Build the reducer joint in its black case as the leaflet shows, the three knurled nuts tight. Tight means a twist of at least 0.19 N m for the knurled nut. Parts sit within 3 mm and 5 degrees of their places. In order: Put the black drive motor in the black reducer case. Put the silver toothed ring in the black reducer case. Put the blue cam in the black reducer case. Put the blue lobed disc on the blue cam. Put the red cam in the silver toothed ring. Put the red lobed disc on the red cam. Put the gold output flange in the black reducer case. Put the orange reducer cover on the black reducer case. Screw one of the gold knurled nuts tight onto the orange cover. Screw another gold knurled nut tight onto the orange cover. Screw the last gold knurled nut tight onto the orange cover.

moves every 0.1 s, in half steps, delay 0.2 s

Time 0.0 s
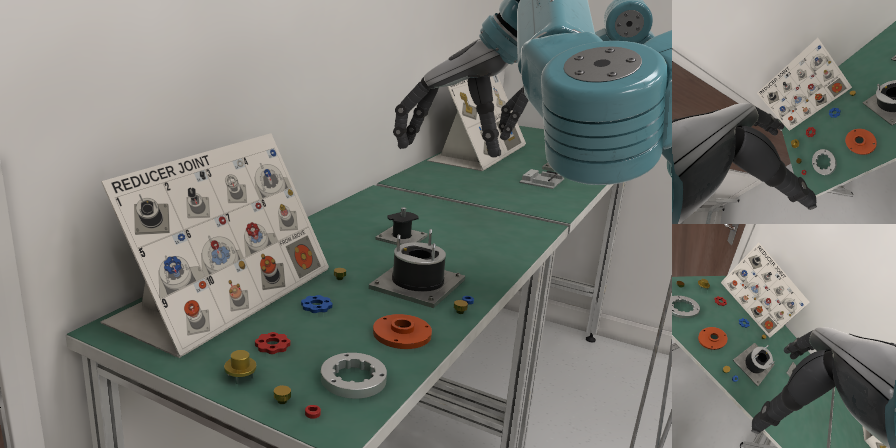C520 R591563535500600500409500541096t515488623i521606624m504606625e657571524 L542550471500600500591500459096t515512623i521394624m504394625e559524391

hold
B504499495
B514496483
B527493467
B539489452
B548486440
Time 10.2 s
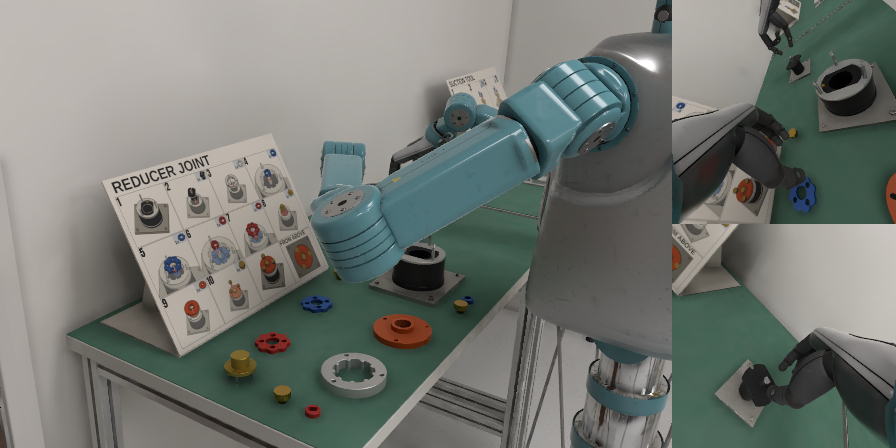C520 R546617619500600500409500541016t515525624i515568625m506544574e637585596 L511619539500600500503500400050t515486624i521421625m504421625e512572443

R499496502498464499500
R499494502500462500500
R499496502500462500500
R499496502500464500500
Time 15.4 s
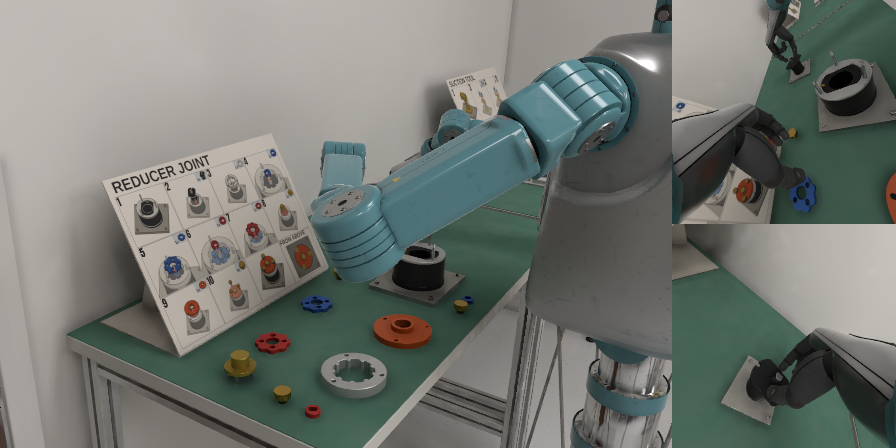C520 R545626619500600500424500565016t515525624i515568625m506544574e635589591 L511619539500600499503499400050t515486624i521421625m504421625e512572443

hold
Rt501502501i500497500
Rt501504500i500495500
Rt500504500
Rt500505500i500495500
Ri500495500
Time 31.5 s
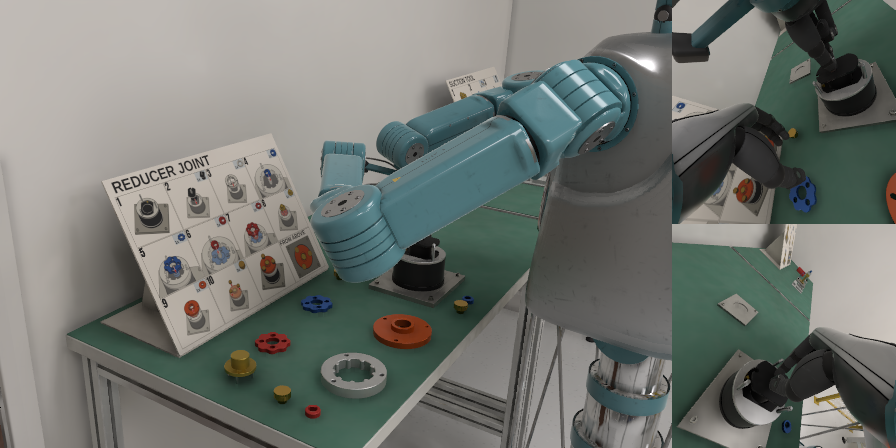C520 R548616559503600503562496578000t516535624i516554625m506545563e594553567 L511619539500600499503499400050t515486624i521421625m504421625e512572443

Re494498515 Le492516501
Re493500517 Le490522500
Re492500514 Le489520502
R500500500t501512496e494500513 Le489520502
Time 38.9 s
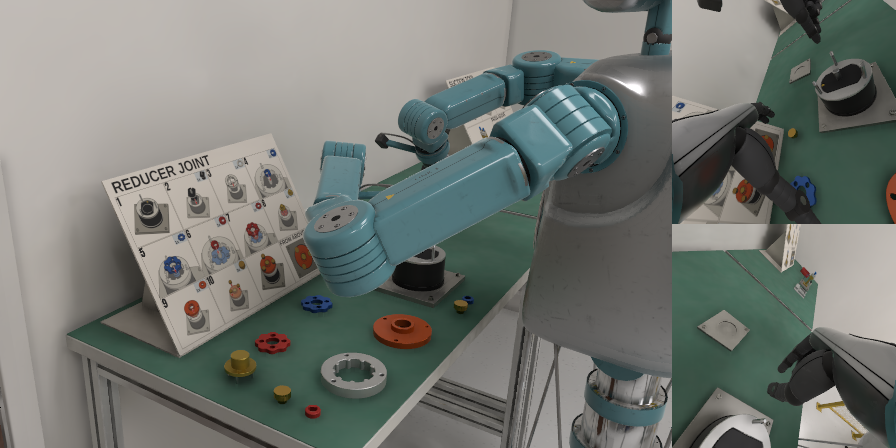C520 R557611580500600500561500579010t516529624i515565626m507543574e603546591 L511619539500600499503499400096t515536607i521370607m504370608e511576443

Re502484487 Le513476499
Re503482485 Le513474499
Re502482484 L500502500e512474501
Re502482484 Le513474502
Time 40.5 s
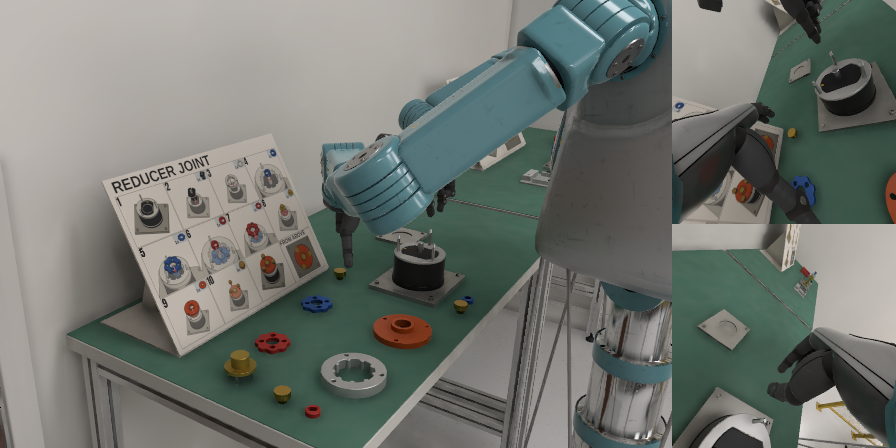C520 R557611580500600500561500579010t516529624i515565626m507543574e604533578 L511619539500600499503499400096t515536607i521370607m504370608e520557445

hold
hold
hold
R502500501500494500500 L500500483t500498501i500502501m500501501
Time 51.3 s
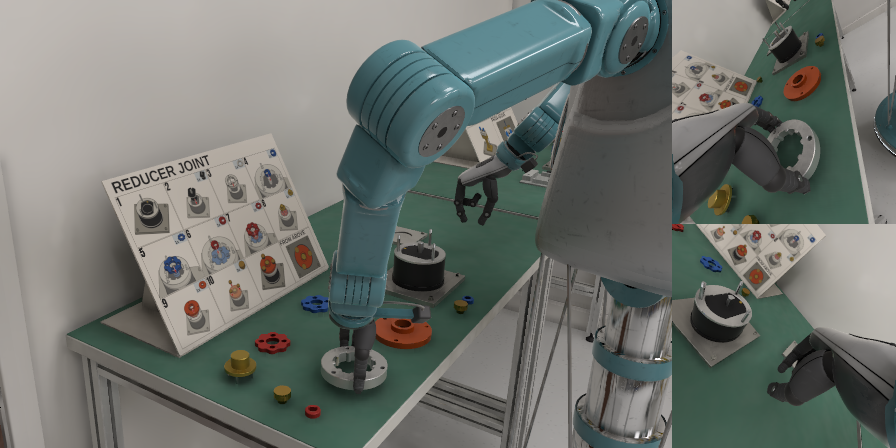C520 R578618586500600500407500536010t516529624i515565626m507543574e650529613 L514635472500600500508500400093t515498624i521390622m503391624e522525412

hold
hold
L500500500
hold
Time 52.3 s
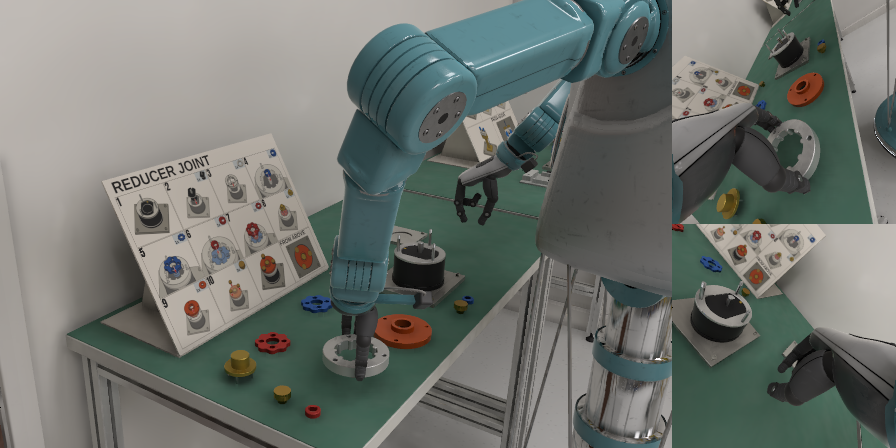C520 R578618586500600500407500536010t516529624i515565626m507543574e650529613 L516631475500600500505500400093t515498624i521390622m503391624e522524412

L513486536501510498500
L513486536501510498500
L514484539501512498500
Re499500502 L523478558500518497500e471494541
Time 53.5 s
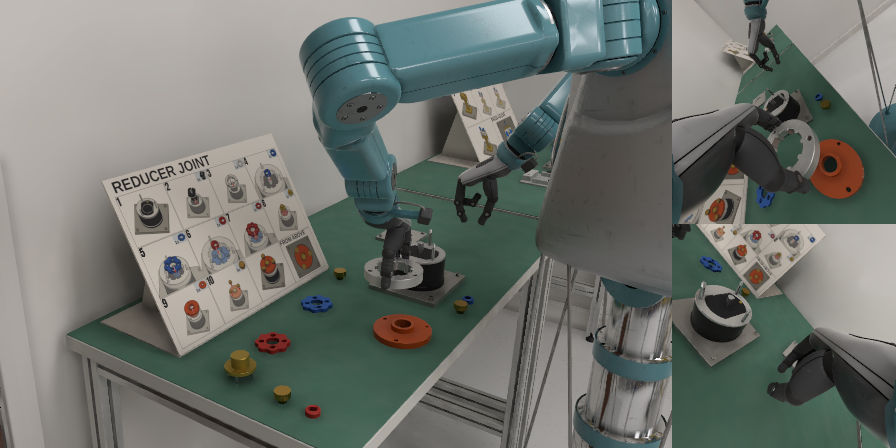C520 R578618586500600500407500536010t516529624i515565626m507543574e650529613 L533615520501600500463501407093t515498624i521389622m504390624e507524443

L538462603501528498500
L536464599501528498500
L534468595501526498500
L528482578500520500500
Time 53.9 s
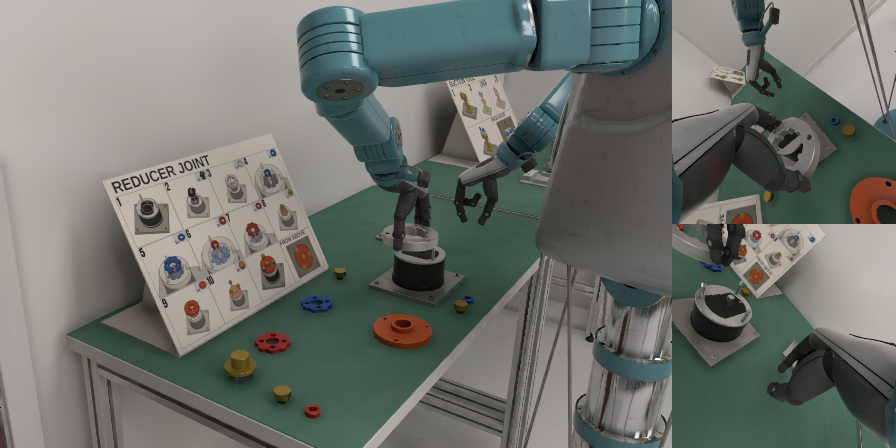C520 R578618586500600500407500536010t516529624i515565626m507543574e650529613 L541607542502600501444501417093t516497624i521389622m504390624e505522465

L523498558502516501500t501467497
L515512538503510500500e512516542
L508524523501506498500
L504532512
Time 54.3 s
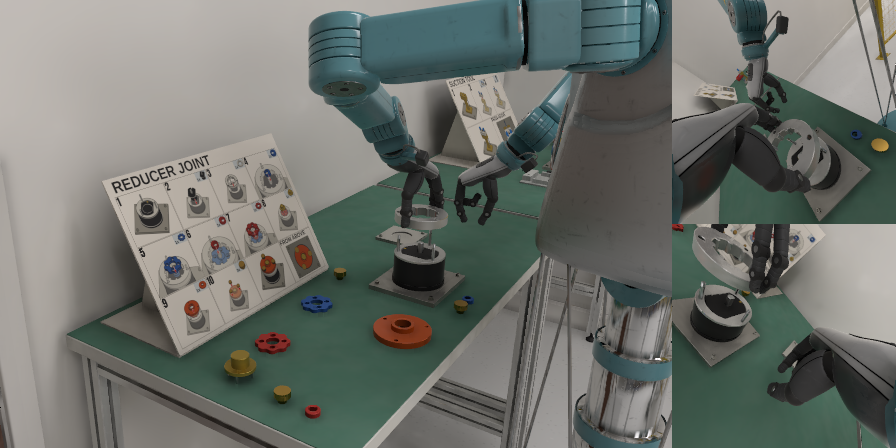C520 R578618586500600500407500536010t516529624i515565626m507543574e650529613 L546606555502600501434502425093t516497624i521389622m504390624e507525478

L501532506
L499522502502500501500
L500510500
hold
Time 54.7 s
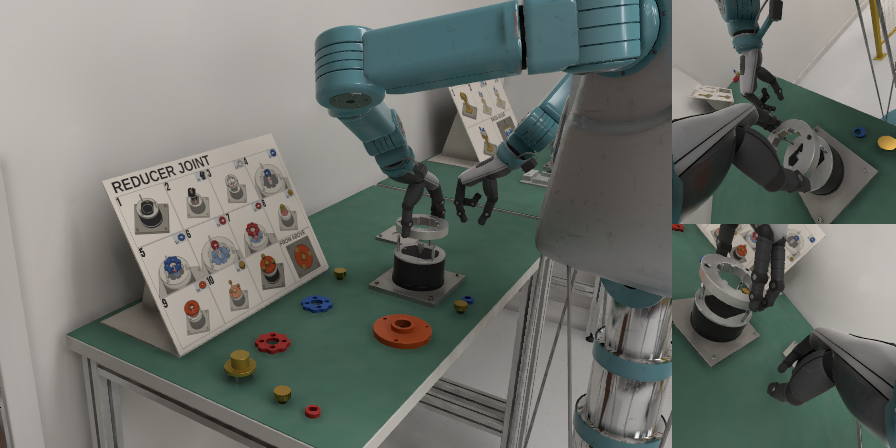C520 R578618586500600500407500536010t516529624i515565626m507543574e650529613 L546613557502600501433502426093t516497624i521389622m504390624e509530481

Lt500467497i499518505m502513502
hold
hold
hold
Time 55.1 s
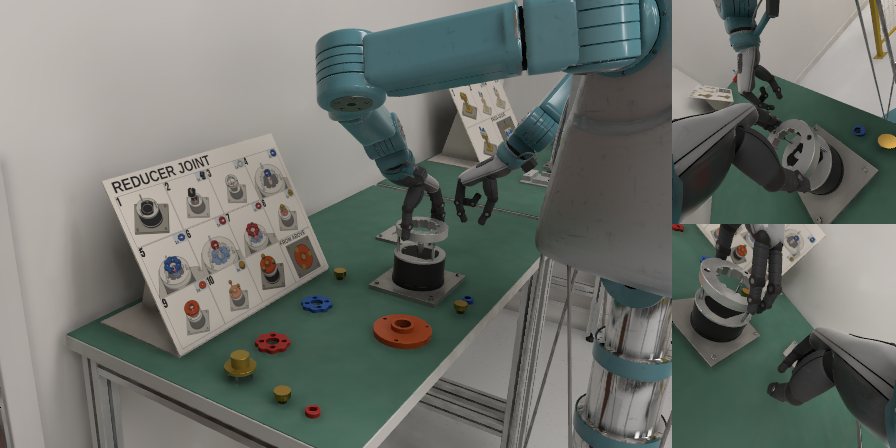C520 R578618586500600500407500536010t516529624i515565626m507543574e650529613 L546613557502600501433502426093t515497624i521389622m504390624e509530481

L500502500498500499500
L500508500500502497500
L500512500
L498516499
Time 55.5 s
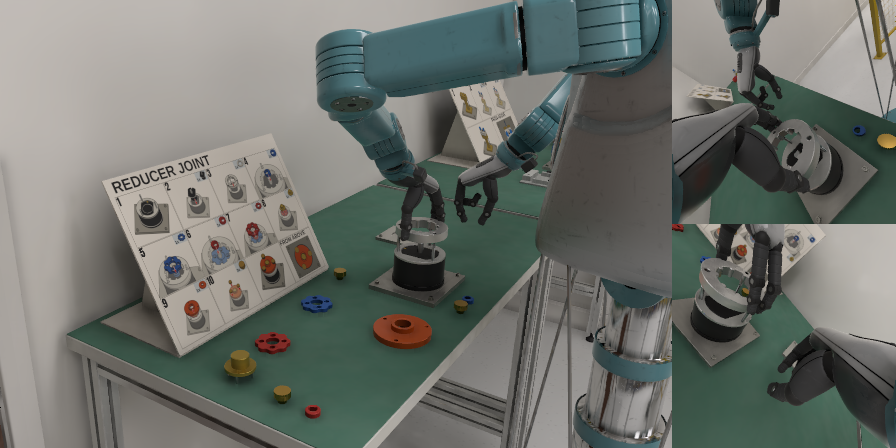C520 R578618586500600500407500536010t516529624i515565626m507543574e650529613 L546614557503600501433502426093t515497624i522389622m504390624e509531481

L500522500
L500530500
L500528500
L500524500
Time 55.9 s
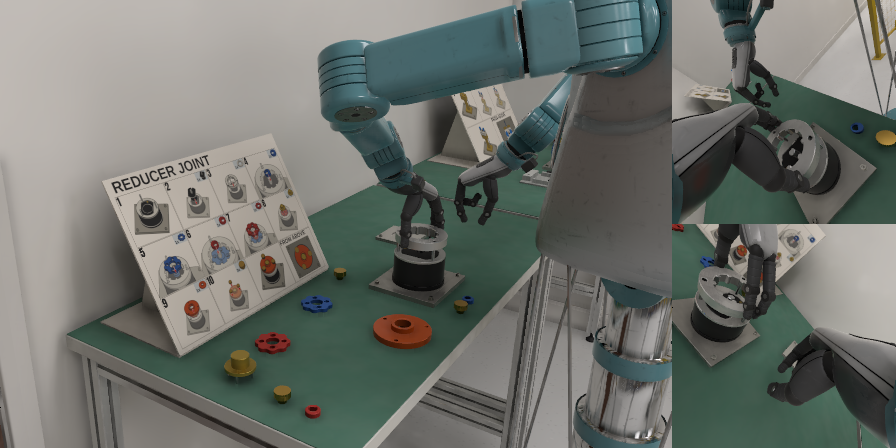C520 R578618586500600500407500536010t516529624i515565626m507543574e650529613 L546619557503600501433503426093t515497624i521389622m504390624e511535481

L500518500
L500512500
hold
L500502500
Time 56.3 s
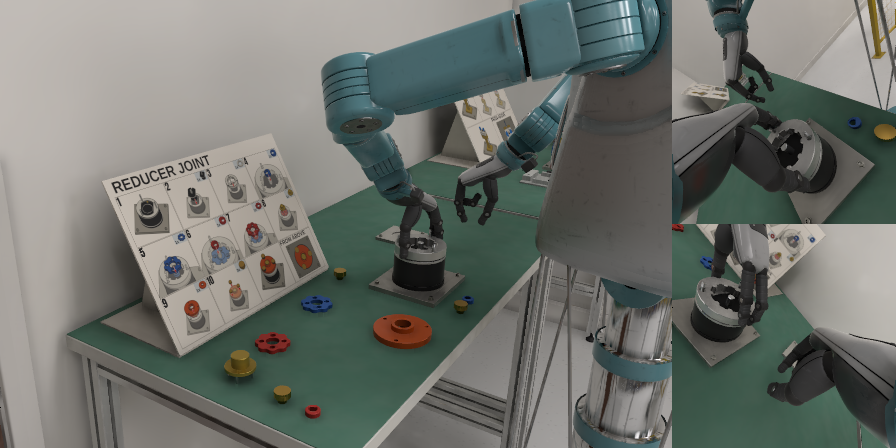C520 R578618586500600500407500536010t516529624i515565626m507543574e650529613 L546623557503600501433503426093t515497624i521389622m504390624e512538481

Lt502466497i498517505
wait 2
Lt501483500i499508503m501506501
Lt500501500i500501500m500501500
Li500500499m500499500
Lt500501499i500499499m500498499
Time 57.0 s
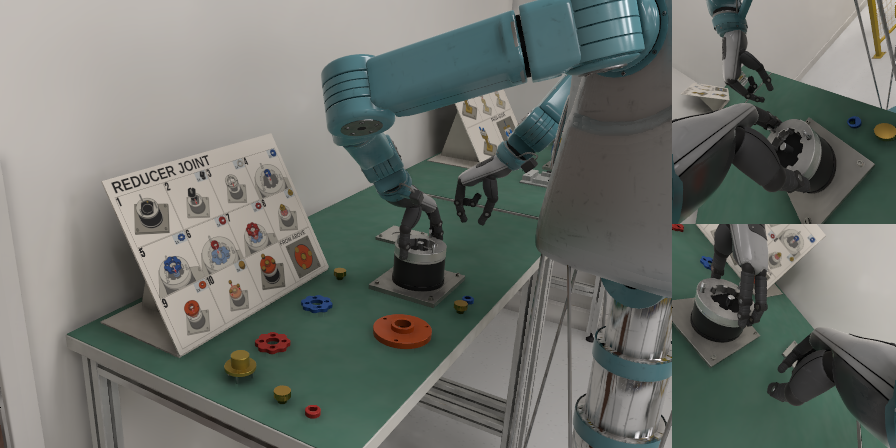C520 R578618586500600500407500536010t516529624i515565626m507543574e650529613 L546623557503600501433503426094t515498625i521388622m504389624e512538481

Lt500501499i500498498m500498498
Li500497499m500497498
L500500500t500502499i500493495m500493495
Lt500505499i500490492m500489491
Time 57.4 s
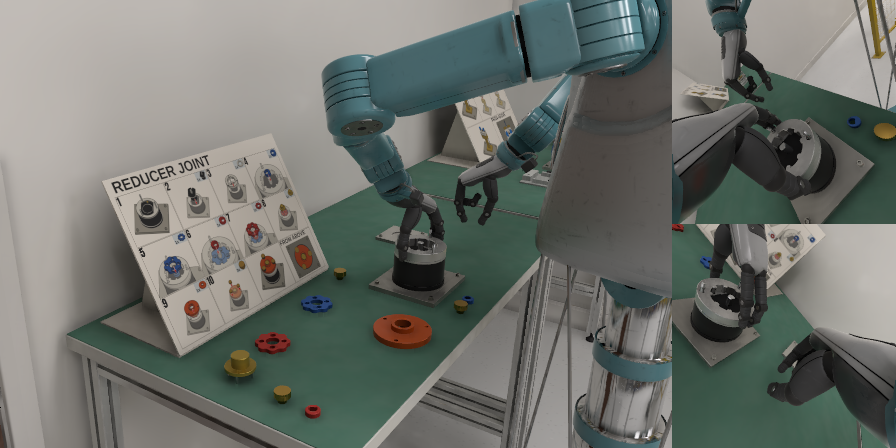C520 R578618586500600500407500536010t516529624i515565626m507543574e650529613 L546623557503600501432503426096t515500623i521386619m504386622e512538481

Lt500512500i500487489m500489490
Lt500517497i500490491m500489490
Lt500517494i500494495m500493494
hold
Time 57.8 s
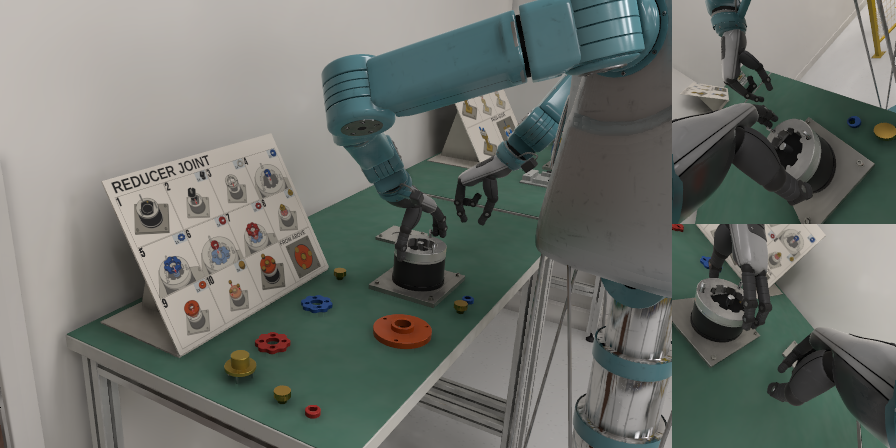C520 R578618586500600500407500536010t516529624i515565626m507543574e650529613 L546623557503600501432503426096t515513623i521372609m504373611e512538481

L500494500t500505497
L500486500t500501499
L500474500499500502500e492472504
L500460500498500503500t502499500
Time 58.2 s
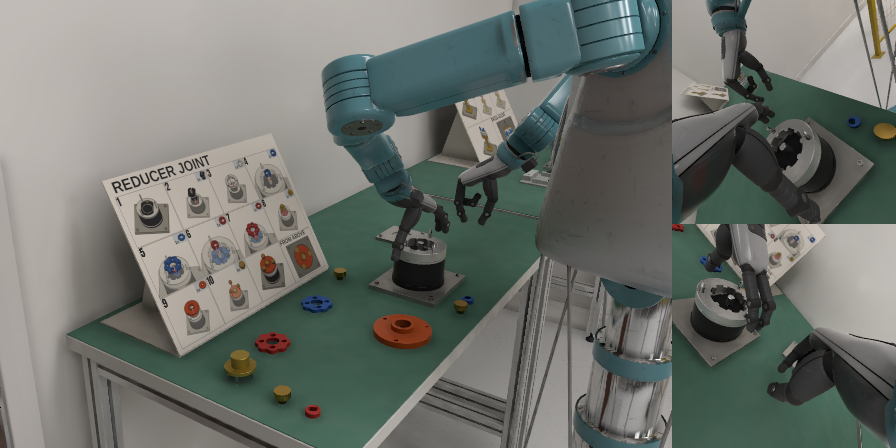C520 R578618586500600500407500536010t516529624i515565626m507543574e650529613 L546622557503600501432503426096t515523617i521370607m504370608e512538481

L500452500t500499500i500501501m500501501
L501454498499500504500t502500500i500503503m500503503
R500500500 L500464500t500501500i500504504m500504504
L500482500t502501500i500505504m500504504
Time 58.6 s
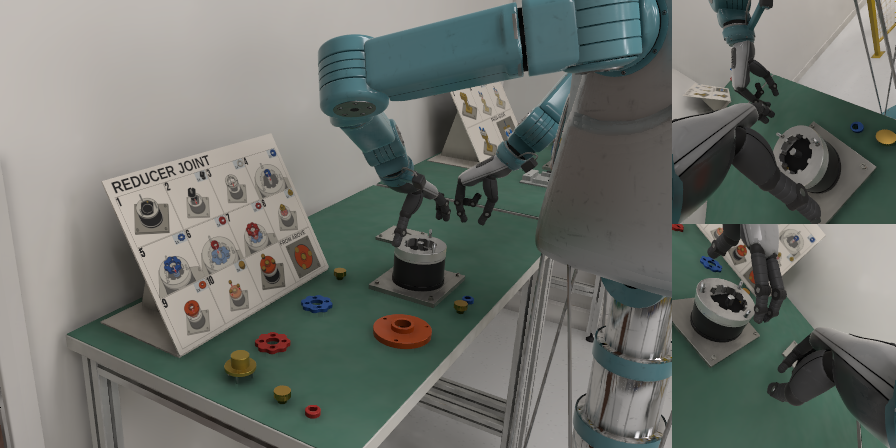C520 R578618586500600500407500536010t516529624i515565626m507543574e650529613 L546614557501600500432501426096t516523617i521371608m504370609e509529481

L502494501t499500500i500505504m500504504
Lt501500500i500504503m500505503
L500500500i500504503m500505503
Li500504503m500505503
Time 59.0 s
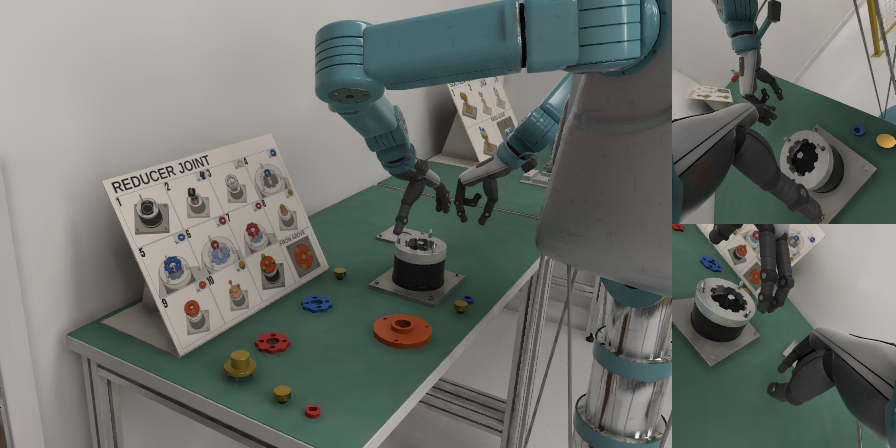C520 R578618586500600500407500536010t516529624i515565626m507543574e650529613 L546610557500600500432500426096t517523617i521377613m504375614e509528481

Li500505503m500504503
Li500505503m500504503
Li500503502
Lt499500499
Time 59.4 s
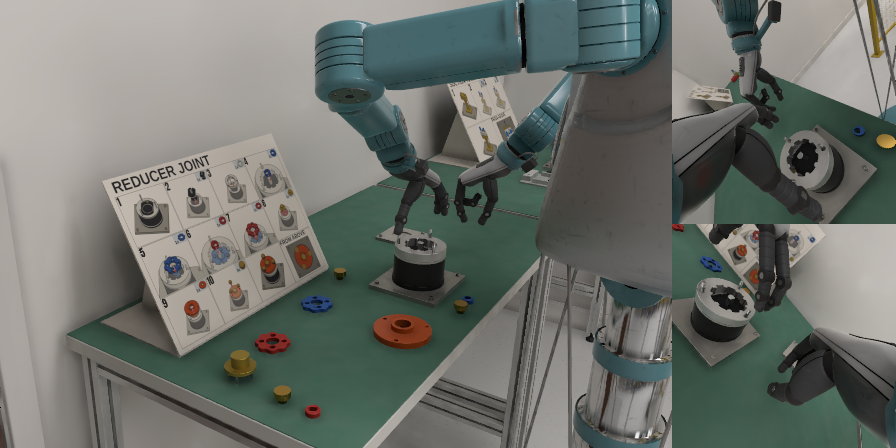C520 R578618586500600500407500536010t516529624i515565626m507543574e650529613 L546610556500600500432500426096t518523618i521382616m504381618e509528481

Lt499500500
Lt498499500i499501501m500504501
Lt500497502i498504503m500524501
Lt500493504i496507504m501559484
Lt500491505i495509505m502563463
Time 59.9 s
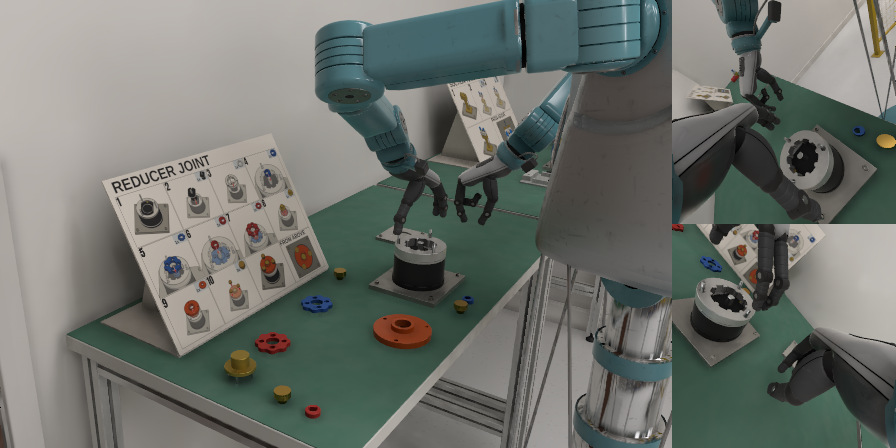C520 R578618586500600500407500536010t516529624i515565626m507543574e650529613 L546610556500600500432500426096t516522618i521384618m504387620e509528481

Lt499493504m502540461
Lm501514471
Lt499498501
hold
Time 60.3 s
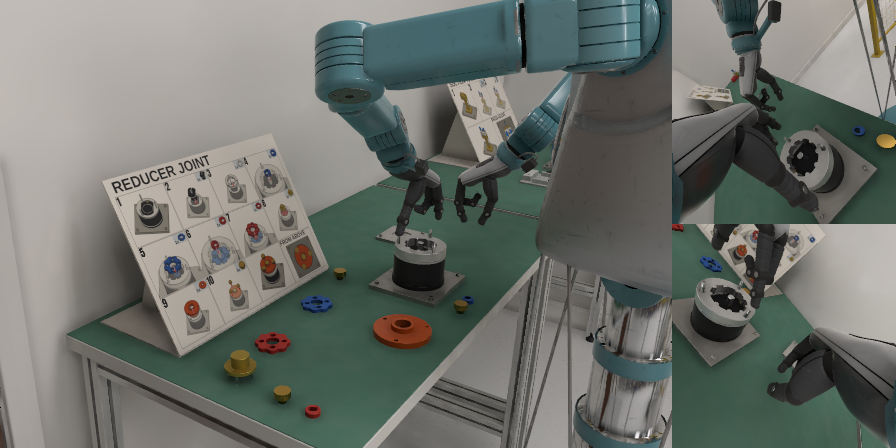C520 R578618586500600500407500536010t516529624i515565626m507543574e650529613 L546610556500600500432500426075t516514622i516393623m506454583e509528481

hold
hold
hold
R496500502500496500500 L503502500500492500500t500496501i500510502
R491500506500488500500 L504502498500484500500t500491502i500515502
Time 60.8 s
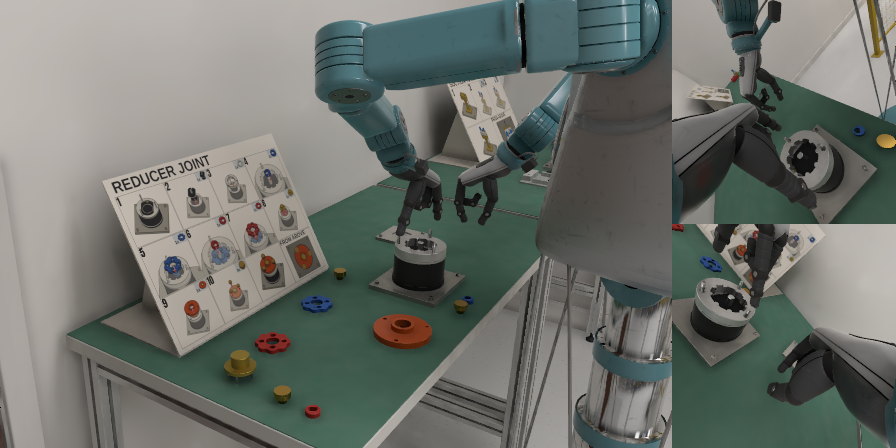C520 R578618586500600500407500536010t516529624i515565626m507543574e650529613 L546610556500600500432500426072t515512623i515394624m506456574e509528481

R483500510500478500500 L507502493500476500500t500486501i500516496
R478500514500470500500 L512504489500468500500t500487498i500512491
R474500516500466500500 L515504489500464500500t499490494i500511484
R475500514498464499500e484482498 L516502492501462498500t500491488i501510487
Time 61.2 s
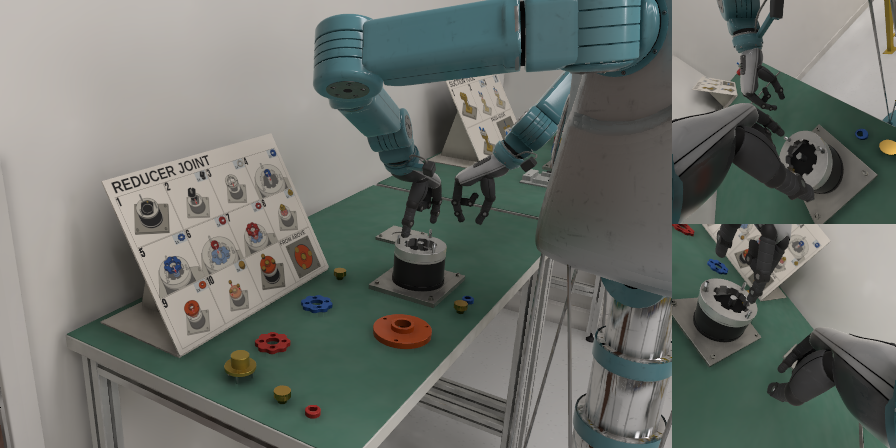C520 R575618588500600500403500525010t516529624i515565626m507543574e648526613 L547611556500600500443500418051t515500625i515413623m506456574e508524481

R474498516497464500500e478478497 L514504490501462498500t500489484i501510492
R474498516499464502500e460468491 L511504491500462500500t501489488i501509498
R474500516500464500500 L511504491502462501500t501488494i501505500
R474500516500466500500 L511504491502462501500t500498500i500502500
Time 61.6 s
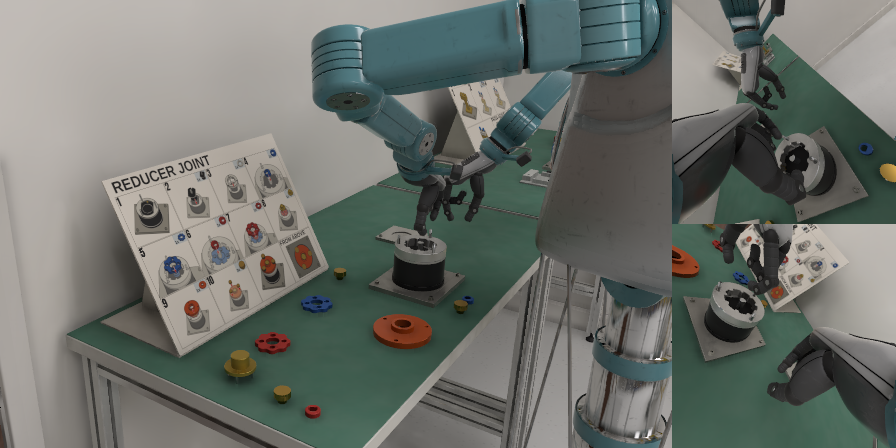C520 R569618592500600500400500496010t516529624i515565626m507543574e643521612 L551612553500600500470500405027t516484608i517428608m506456574e508533474

R474500516500468500500 L510504493502464501500t500495498i501507497m501500498
R475498514500470503500e456486479 L510502493502466501500t500498499i500501500m501500500
R478498514500470500500e468498483 L513502492500466500500t501497499
R482502515501470498500 L514504490500466500500i500500501
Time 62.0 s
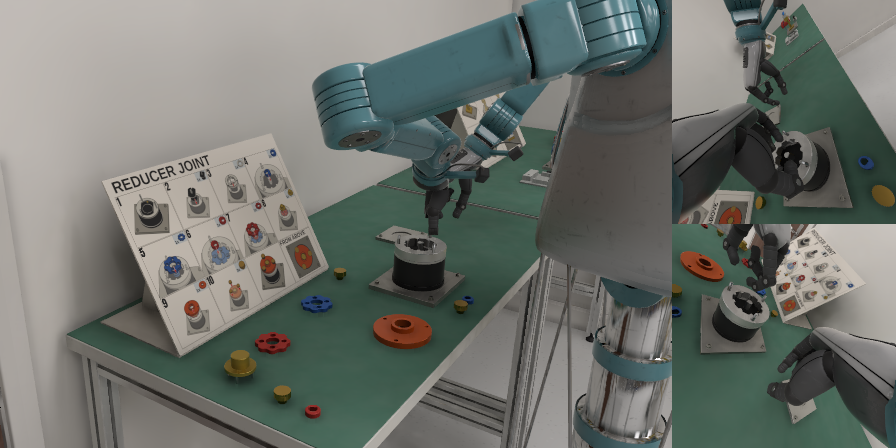C520 R564618595500600500403500474010t516529624i515565626m507543574e631515608 L553612552500600501494501400018t516478607i517433606m506456573e511543470

R484502513501474498500 L514504490502464501500t501494498i501507497m500500498
R487500508500480500500 L514504490502462501500t500499500i500499500m499500501
R492500504500488500500e497512498 L514504490500462500500e520532509
L513504492500462500500e520528514
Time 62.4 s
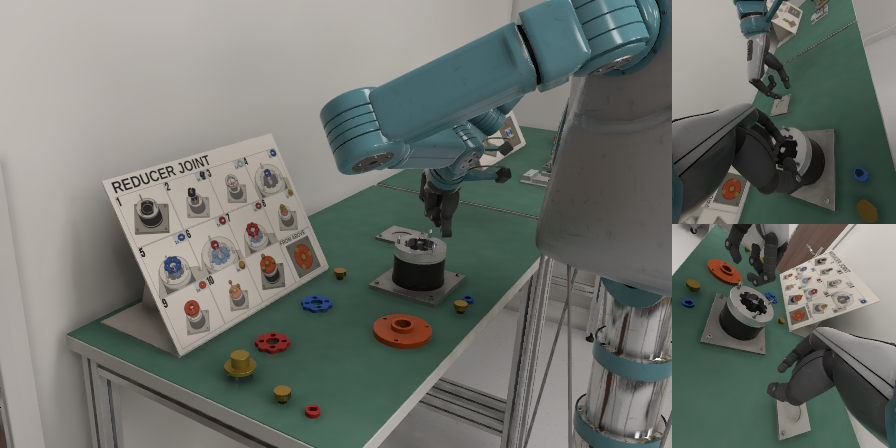C520 R560618597500600500411500455010t516529624i515565626m507543574e627517605 L555613550499600501520501402013t517474605i518436606m507456573e515550470

L513504492502462501500
L514504490502464501500
L514504490500464500500
L514504490500462500500
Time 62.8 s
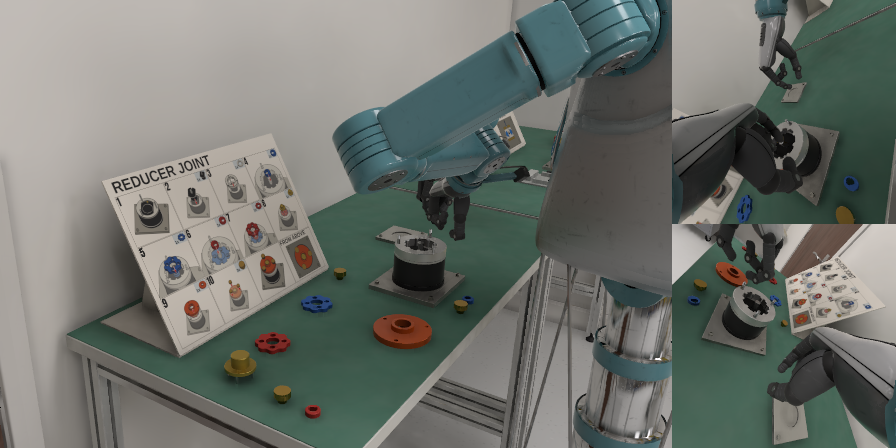C520 R560618598500600500412500452010t516529624i515565626m507543574e627518605 L558614548499600502546502411017t517475606i517431608m506456575e520557472

L514504490499462502500
L514504490500462503500e531528522
L512504489500464503500
L512504489500464500500
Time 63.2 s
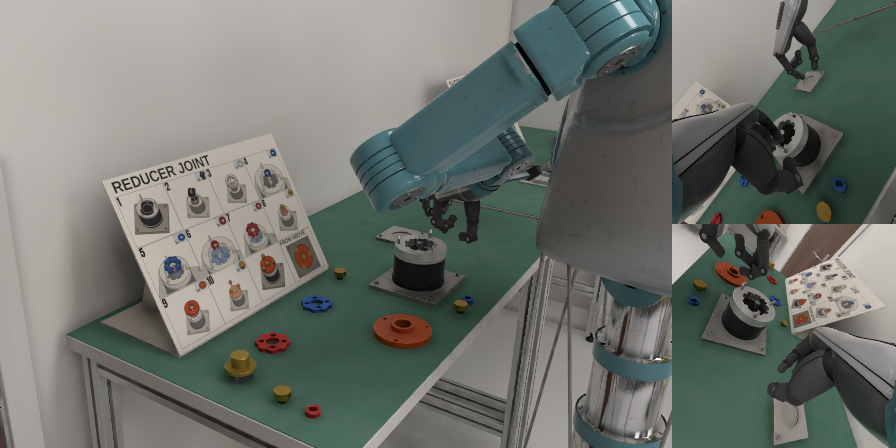C520 R560618598500600500412500452010t516529624i515565626m507543574e627518605 L561615546499600502569502427017t517475606i517431608m506456575e527564476

L513506492500462500500
L513506492500462500500
L514508490499464502500
L516506494502466501500e567546496
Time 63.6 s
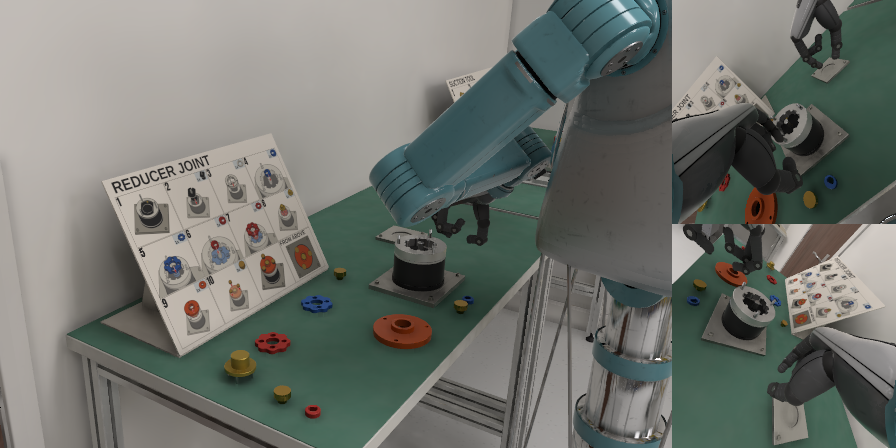C520 R560618598500600500412500452010t516529624i515565626m507543574e627518605 L564616544498600502586502449017t517475606i517431608m506456575e535570479

L518508498503466500500e623580457
L514512490500464500500e654580442
L507518483498462503500e635552461
L509520487499462504500e605526483
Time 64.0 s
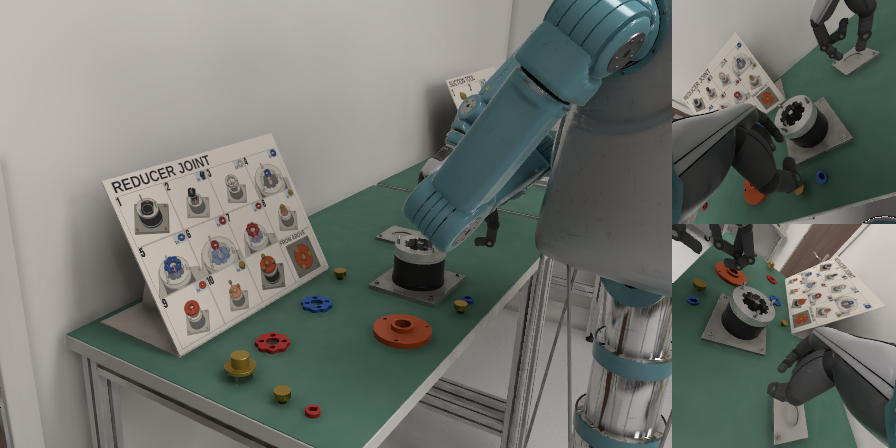C520 R560618598500600500412500452010t516529624i515565626m507543574e627518605 L567618542499600501597502476017t517475606i517431608m506456575e557583473

L511526491500462503500e583514497
L513532492500464503500e567506503
L511544491499466502500
L510558493500472500500e525498510
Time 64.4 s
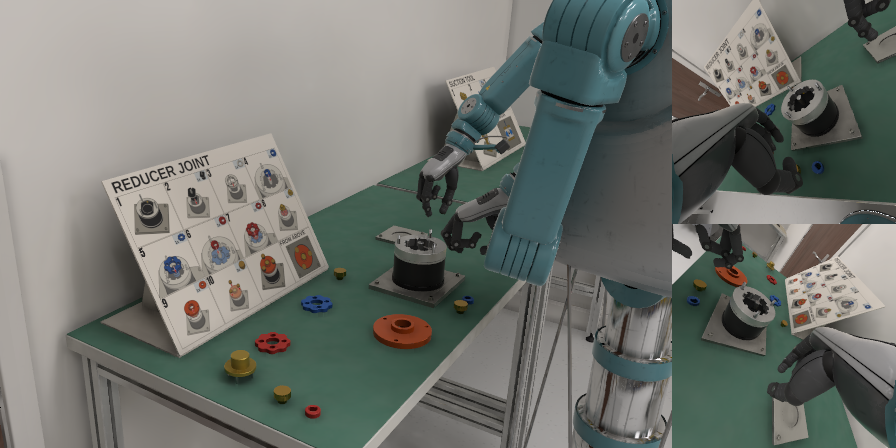C520 R560618598500600500412500452010t516529624i515565626m507543574e627518605 L569622540497600500600503501017t517475606i517431608m506456575e576587471

L506562495502482501500e503498510
L503554500502492501500e493498507
L500538500e491500506
L500520500e493500503
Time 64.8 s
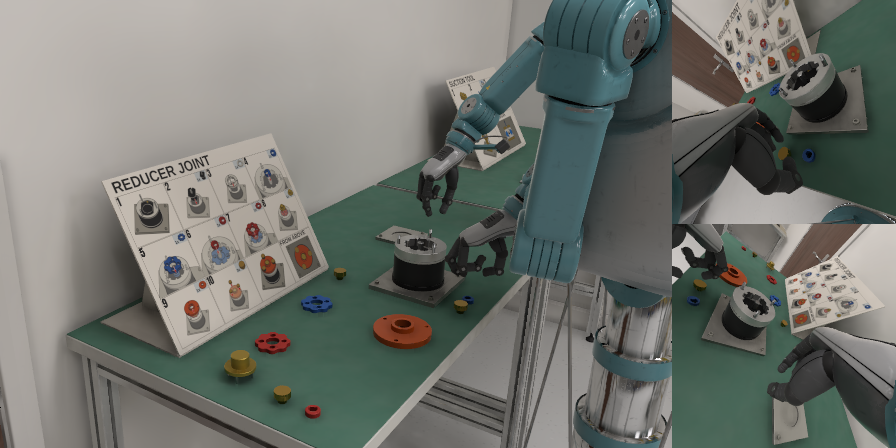C520 R560618598500600500412500452010t516529624i515565626m507543574e627518605 L571634538496600499598504519017t517475606i517431608m506456575e578587473

hold
L500500500500500500500
hold
hold
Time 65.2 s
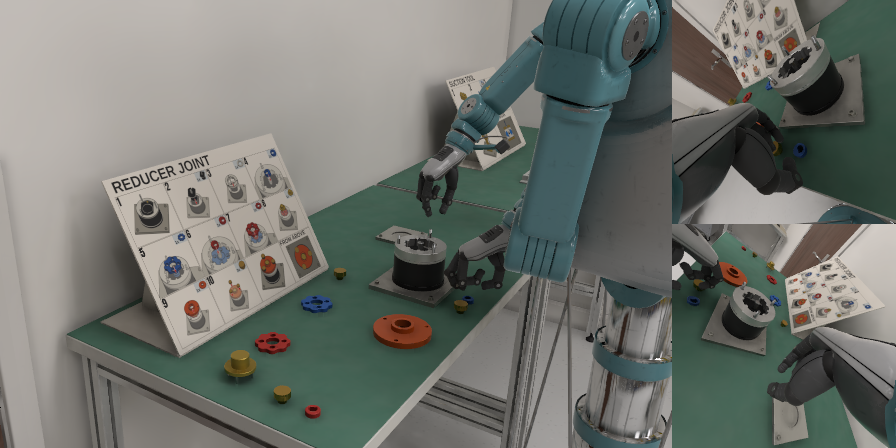C520 R560618598500600500412500452010t516529624i515565626m507543574e627518605 L571638538496600499598504519017t517475606i517431608m506456575e578587473

hold
L499500502
L494508505500498500500
L489516509500496500500e490496515
L489526509e483496517
L493532507500498500500e488496514
L496528502e493498510
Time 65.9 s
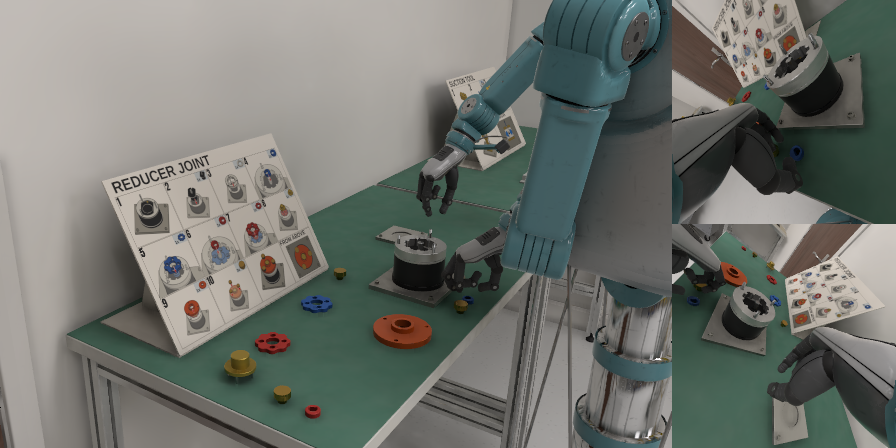C520 R560618598500600500412500452010t516529624i515565626m507543574e627518605 L569642540496600499598504521017t517475606i517431608m506456575e576586476

L500520500e494498505
Le493500503
L500504500
hold
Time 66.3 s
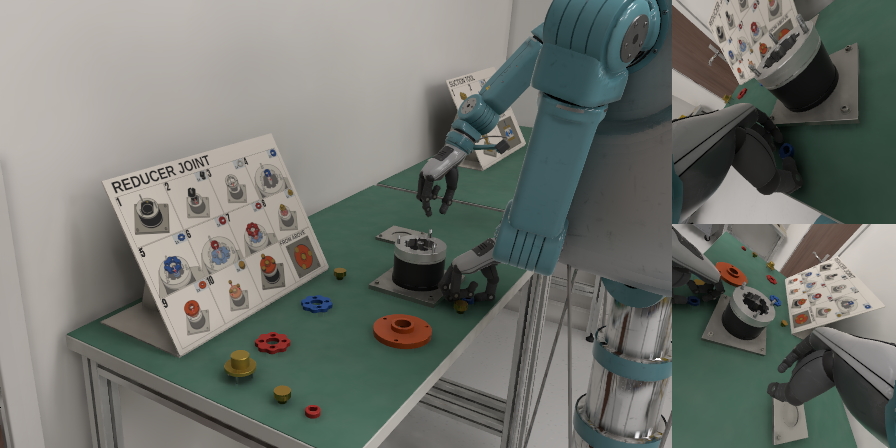C520 R560618598500600500412500452010t516529624i515565626m507543574e627518605 L569645540496600499598504521017t517475606i517431608m506456575e574586477

hold
Lt501495500i501505500
hold
Li500505500
Li500505500
Li500505500
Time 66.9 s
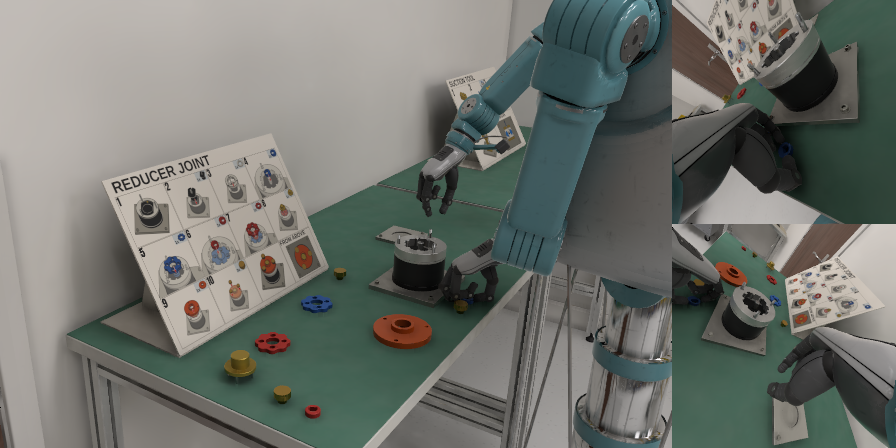C520 R560618598500600500412500452010t516529624i515565626m507543574e627518605 L569645540496600499598504521011t517471606i518435608m506456575e574586477

Lt500502500i500501499m500500499
Lt500499499i501502498m500500498
Lt500496498i501504497m500500497
Lm500500497
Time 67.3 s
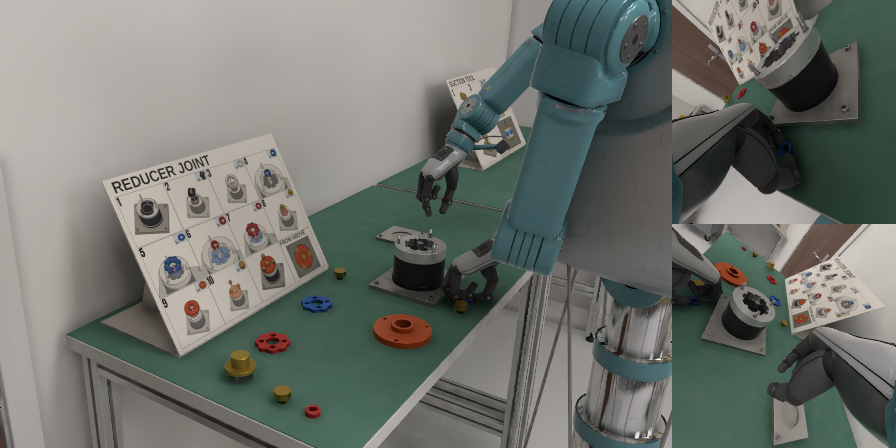C520 R560618598500600500412500452010t516529624i515565626m507543574e627518605 L569645540496600499598504521010t518472606i518437607m506456574e574586477

Lt500495499i500505499m500500497
L499496502m500500497
L499490502i501506498m500500497
L500484500m501500497
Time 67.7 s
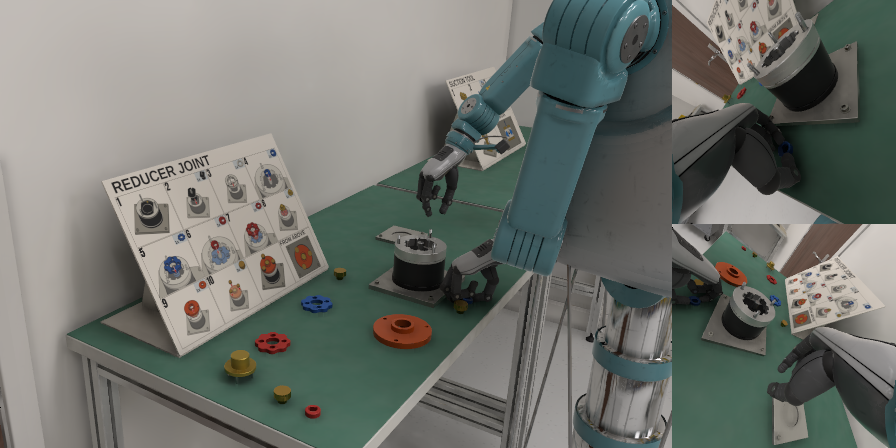C520 R560618598500600500412500452010t516529624i515565626m507543574e627518605 L569645540496600499598504521008t517470606i518438608m506456570e574586477

L501480498m501500497
L500476500
L498468499m500500497
L498470499
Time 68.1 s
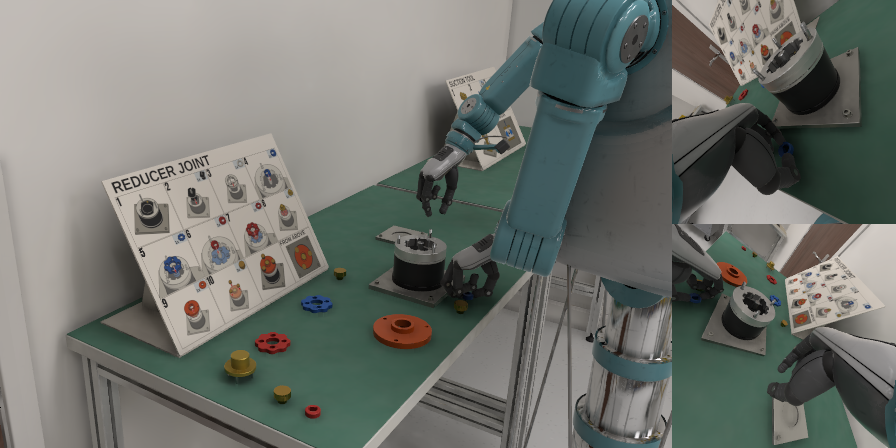C520 R560618598500600500412500452010t516529624i515565626m507543574e627518605 L569642540496600499598504521008t517470606i518438608m507456566e574586477

L500484500
Lm500499498
hold
L500500500
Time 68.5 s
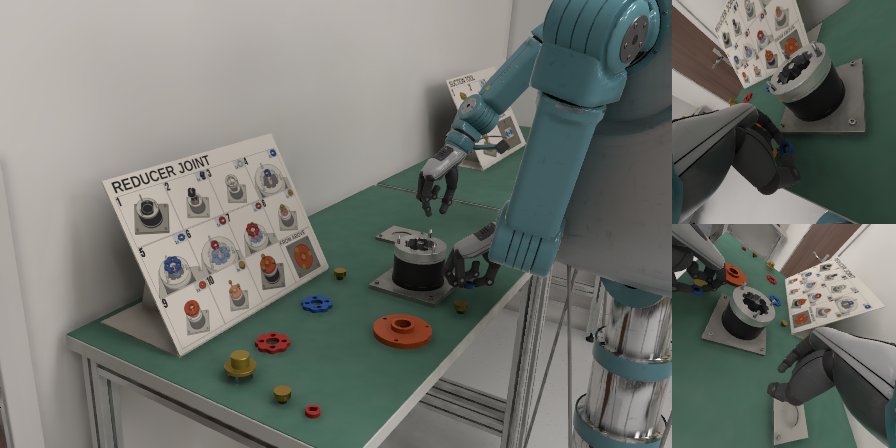C520 R560618598500600500412500452010t516529624i515565626m507543574e627518605 L569637540496600499598504521008t517470607i518438608m507456564e573586476

hold
hold
L500482500
L500462500500502500500e505500496
L498444503500510500500e519504487
